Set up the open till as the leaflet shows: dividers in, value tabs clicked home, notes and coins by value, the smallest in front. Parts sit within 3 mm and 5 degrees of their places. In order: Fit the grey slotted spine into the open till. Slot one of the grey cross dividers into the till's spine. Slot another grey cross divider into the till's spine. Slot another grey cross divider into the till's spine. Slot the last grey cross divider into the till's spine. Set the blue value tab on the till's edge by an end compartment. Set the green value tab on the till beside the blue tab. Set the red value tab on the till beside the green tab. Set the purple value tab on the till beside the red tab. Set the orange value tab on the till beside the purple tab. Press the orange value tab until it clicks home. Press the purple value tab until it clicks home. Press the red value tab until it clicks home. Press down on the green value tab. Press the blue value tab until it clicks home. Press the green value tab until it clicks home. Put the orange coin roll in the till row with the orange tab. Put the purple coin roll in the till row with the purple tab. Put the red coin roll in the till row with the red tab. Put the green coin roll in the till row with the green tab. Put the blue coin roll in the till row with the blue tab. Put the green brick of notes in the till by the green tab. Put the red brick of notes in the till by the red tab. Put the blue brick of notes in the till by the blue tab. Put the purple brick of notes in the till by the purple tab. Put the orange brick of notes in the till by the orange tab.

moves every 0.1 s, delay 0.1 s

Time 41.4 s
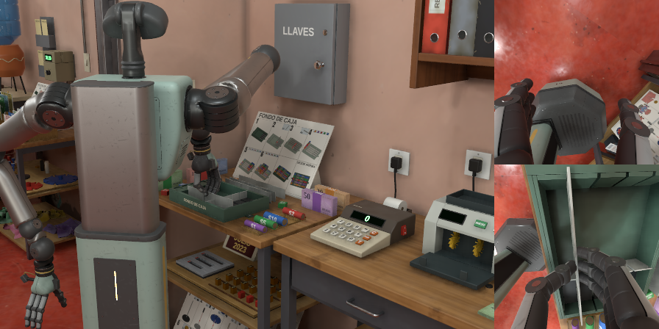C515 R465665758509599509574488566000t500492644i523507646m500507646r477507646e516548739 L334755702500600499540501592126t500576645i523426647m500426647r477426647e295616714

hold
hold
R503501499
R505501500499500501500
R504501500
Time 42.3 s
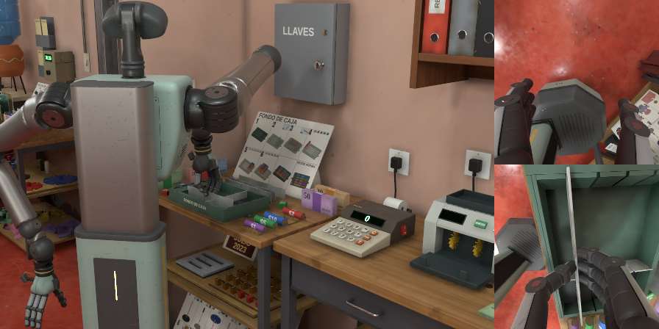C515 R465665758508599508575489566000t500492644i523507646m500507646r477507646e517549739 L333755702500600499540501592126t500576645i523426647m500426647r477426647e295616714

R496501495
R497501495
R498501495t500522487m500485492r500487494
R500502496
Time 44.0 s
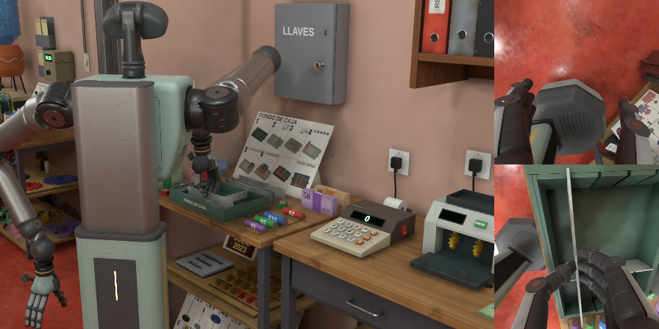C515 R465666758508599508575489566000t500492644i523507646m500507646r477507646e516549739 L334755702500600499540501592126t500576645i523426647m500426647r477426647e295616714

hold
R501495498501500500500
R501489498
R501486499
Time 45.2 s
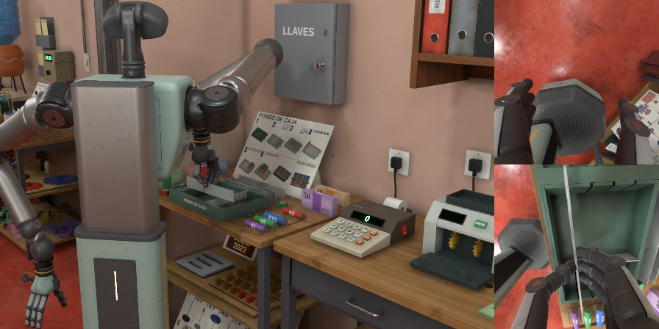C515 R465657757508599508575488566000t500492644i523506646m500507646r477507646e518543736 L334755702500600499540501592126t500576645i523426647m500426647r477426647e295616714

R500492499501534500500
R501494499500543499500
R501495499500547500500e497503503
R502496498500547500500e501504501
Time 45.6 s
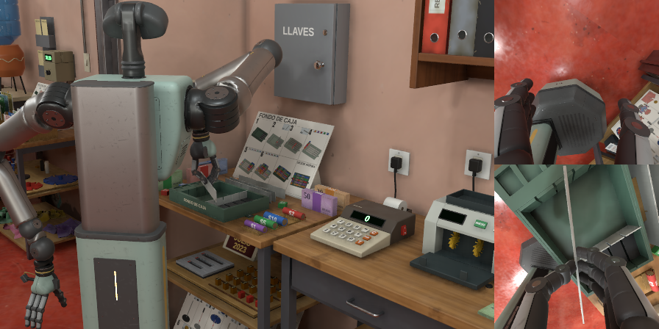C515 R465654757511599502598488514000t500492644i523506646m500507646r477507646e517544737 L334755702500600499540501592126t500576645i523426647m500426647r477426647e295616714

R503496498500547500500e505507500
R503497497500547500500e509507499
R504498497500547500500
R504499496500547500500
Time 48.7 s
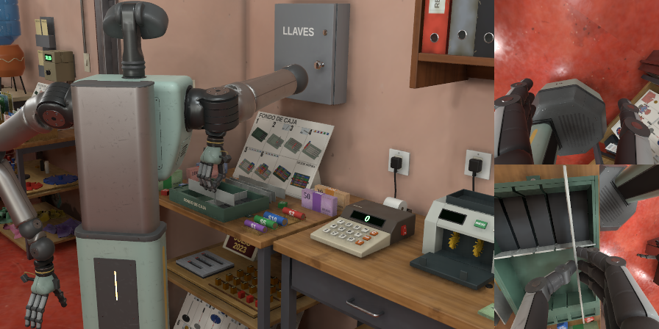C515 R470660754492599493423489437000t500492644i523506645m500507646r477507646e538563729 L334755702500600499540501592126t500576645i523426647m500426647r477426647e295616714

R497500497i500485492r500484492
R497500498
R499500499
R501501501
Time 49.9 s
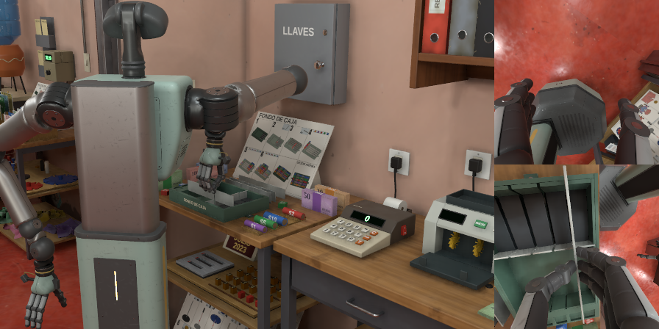C515 R469661754492599493423489437000t500492644i523506645m500507646r477507646e537564730 L334755702500600499540501592126t500576645i523426647m500426647r477426647e295616714

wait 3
R501501498
R501503498
R501505499
R501506499
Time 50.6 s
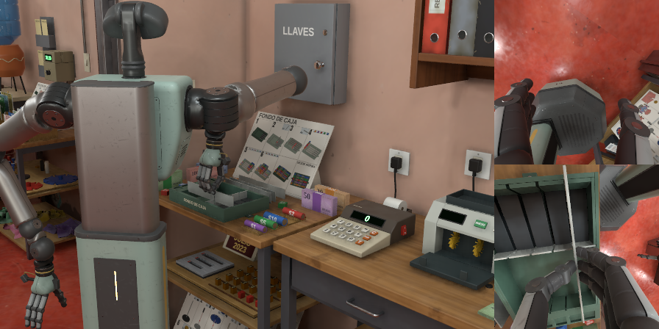C515 R469662754492599493423489437000t500492644i523506645m500507646r477507646e537564730 L334755702500600499540501592126t500576645i523426647m500426647r477426647e295616714

R501505499e497500502
R501505499
R501505499
R500505498
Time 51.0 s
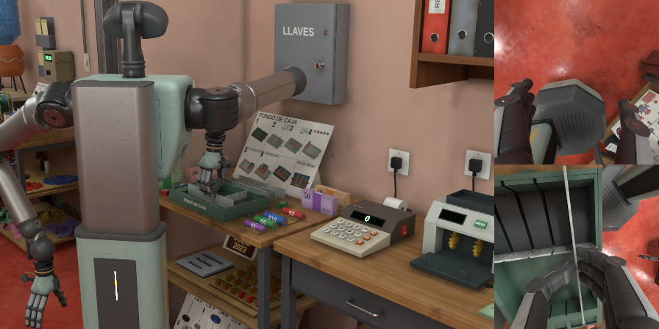C515 R469665754492599493423489437000t500492644i523506645m500507646r477507646e536565730 L334755702500600499540501592126t500576645i523426647m500426647r477426647e295616714

R500505499
R501505499
R501505499
R501499499i500486494m500486494r500483492
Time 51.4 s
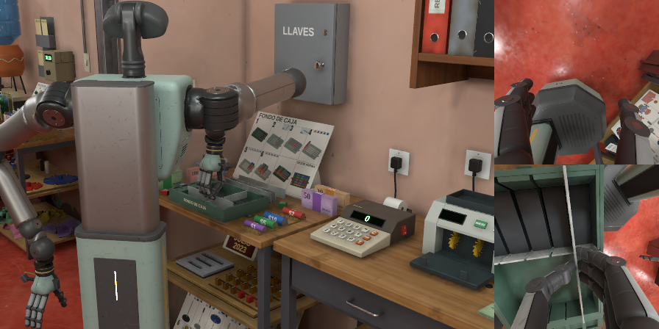C515 R469666754492599493423489437000t500492644i523506645m500507646r477507646e536566731 L334754702500600499540501592126t500576645i523426647m500426647r477426647e295616714

hold
hold
hold
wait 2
R502500500
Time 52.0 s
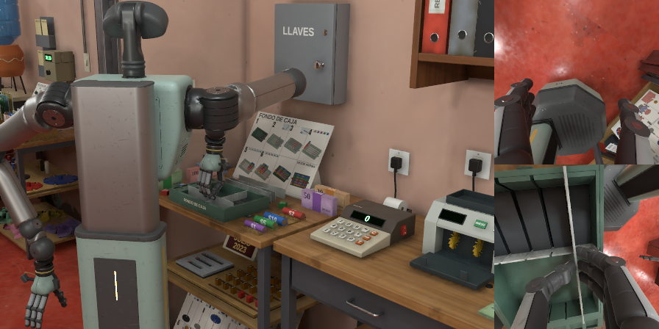C515 R469666754492599493423489437000t500492644i523506646m500507646r477507647e536566731 L334755702500600499540501592126t500576645i523426647m500426647r477426647e295616714

R504500501500500499500
hold
R502501501
R501501501
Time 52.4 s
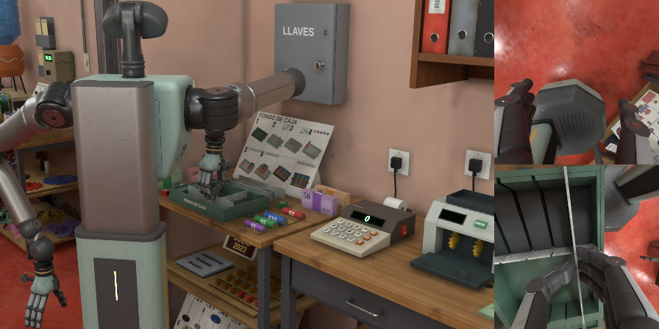C515 R469666754492599492423489437000t500492644i523506646m500507646r477507647e536566731 L333755702500600499540501592126t500576645i523426647m500426647r477426647e295616714

R499501500
R498501498
R497501497
R498501496
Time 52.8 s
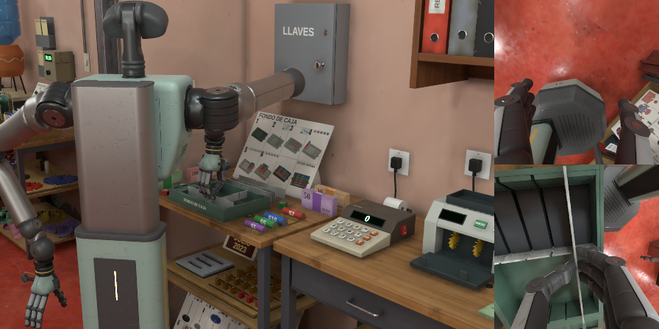C515 R469666754493599492423489437000t500492644i523506646m500507646r477507647e535566731 L334755702500600499540501592126t500576645i523426647m500426647r477426647e295616714

R500501496
R501501498
R502502499
R502502500
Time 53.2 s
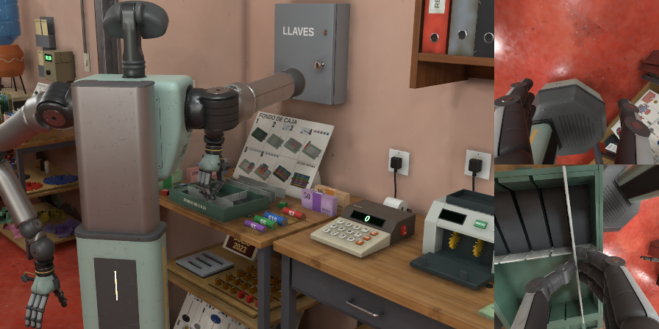C515 R469666754493599493423490437000t500492644i523506646m500506646r477507647e535566731 L334755702500600499540501592126t500576645i523426647m500426647r477426647e295616714

hold
hold
R501502499
hold
R501504499
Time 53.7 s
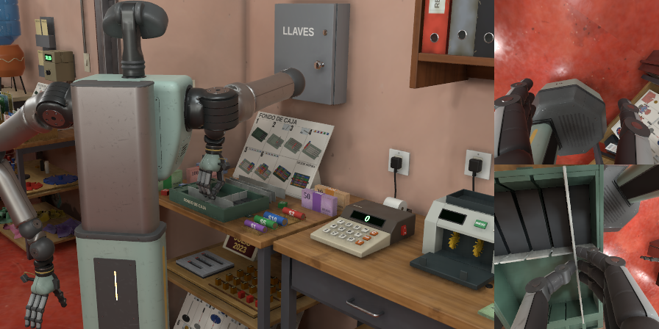C515 R469666754493599492423489437000t500492644i523506646m500506646r477507647e535566731 L334755702500600499540501592126t500576645i523426647m500426647r477426647e295616714

R501506499
R501499499
Ri500487495r500483491
R501500499
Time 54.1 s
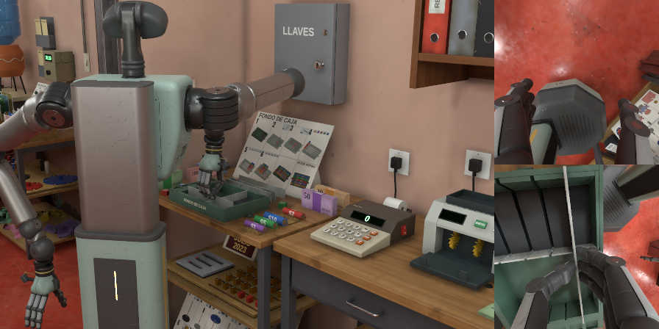C515 R469666754493599492423489437000t500492644i523506646m500506646r477507647e535566731 L334755702500600499540501592126t500576645i523426647m500426647r477426647e295616714

hold
hold
hold
R499500498500500501500
R498501497
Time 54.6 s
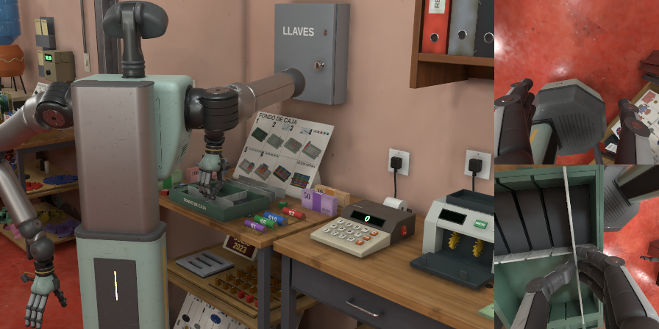C515 R469666754493599492423489437000t500492644i523506646m500506646r477507647e536566731 L334755702500600499540501592126t500576645i523426647m500426647r477426647e295616714

hold
R499501497
R501501497
R504501498
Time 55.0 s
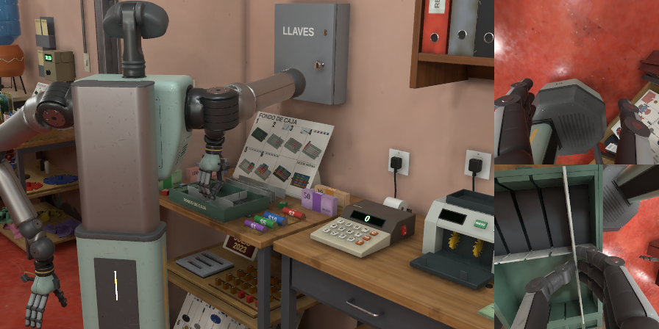C515 R469666754492599492423489437000t500492644i523506646m500506646r477507647e536566731 L334755702500600499540501592126t500576645i523426647m500426647r477426647e295616714

R505501500
R505502502
R504502502
R503502502
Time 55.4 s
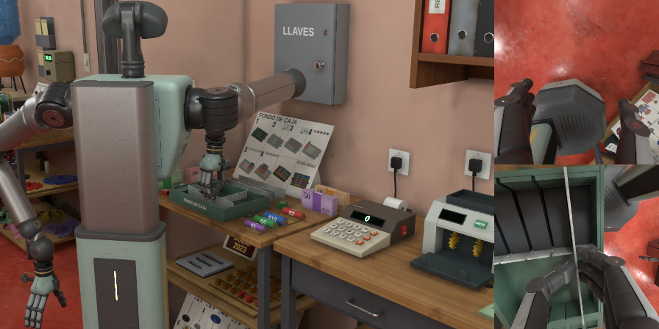C515 R469666754492599492424488437000t500492644i523506646m500507646r477507647e536567731 L333755702500600499540501592126t500576645i523426647m500426647r477426647e295616714

R502502501
R501503499
hold
R501503499
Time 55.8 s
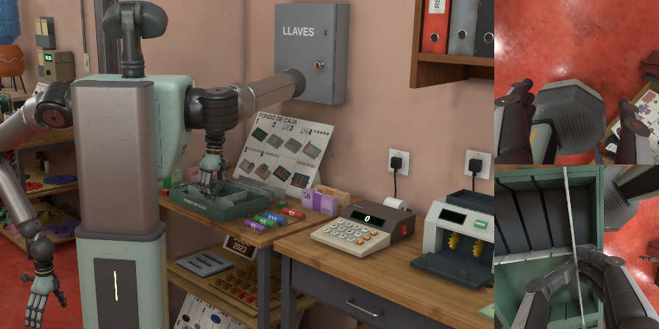C515 R469666754492599492423488437000t500492644i523506646m500507646r477507647e536567731 L334755702500600499540501592126t500576645i523426647m500426647r477426647e295616714

hold
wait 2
R501505499
R501507499
R501499499
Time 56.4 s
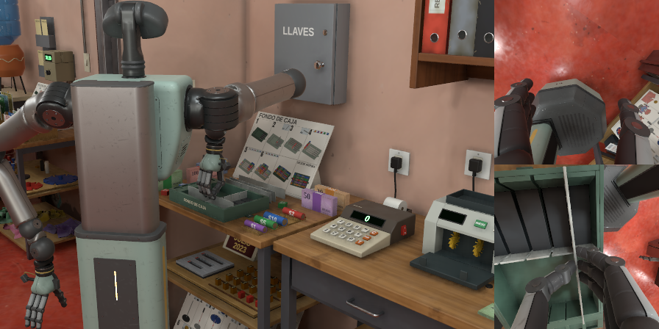C515 R469666754492599492423489437000t500492644i523506646m500507646r477507647e536567731 L334755702500600499540501592126t500576645i523426647m500426647r477426647e295616714

R502499499t500525484r500486493
hold
hold
hold
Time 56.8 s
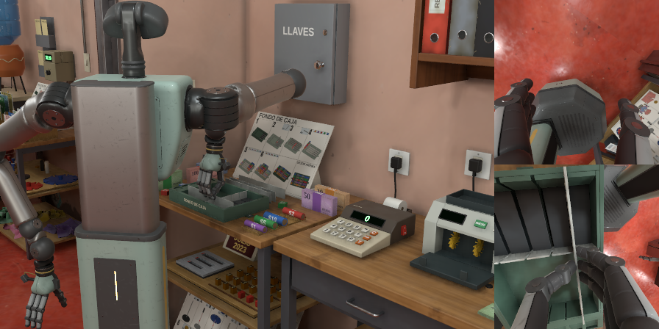C515 R469666754492599492423489437000t500492644i523506646m500507646r477507647e536567731 L334755702500600499540501592126t500576645i523426647m500426647r477426647e295616714

Rt500524485i500486493r500485493
hold
R503500500
R505501501
hold
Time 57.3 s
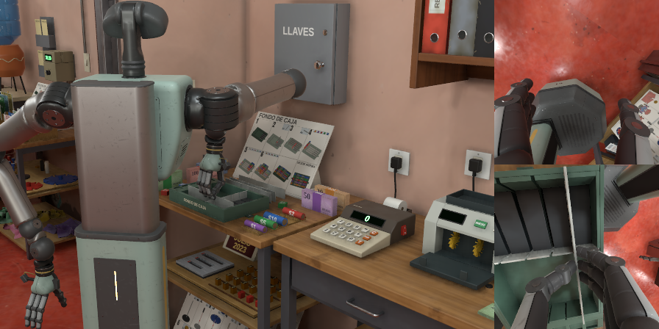C515 R469666754492599492423489437000t500492644i523506646m500507646r477507647e536567731 L334755702500600499540501592126t500576645i523426647m500426647r477426647e295616714

R504501501
R501501500
R499501499
R497501498
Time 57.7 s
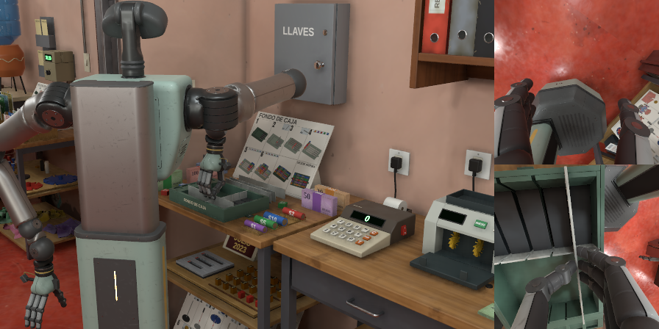C515 R469666754492599492423488437000t500493644i523507646m500507646r477508647e536567731 L333755702500600499540501592126t500576645i523426647m500426647r477426647e295616714

R496501496
R498501495
R499501495
R501501497
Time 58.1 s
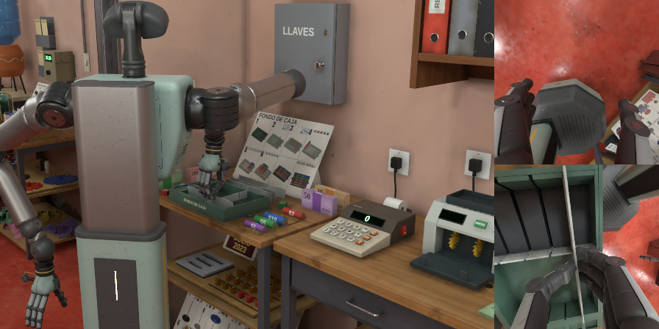C515 R469666754492599492423489437000t500492644i523506646m500506646r477507647e536567731 L334755702500600499540501592126t500576645i523426647m500426647r477426647e295616714

R502502499
R502502500
hold
hold
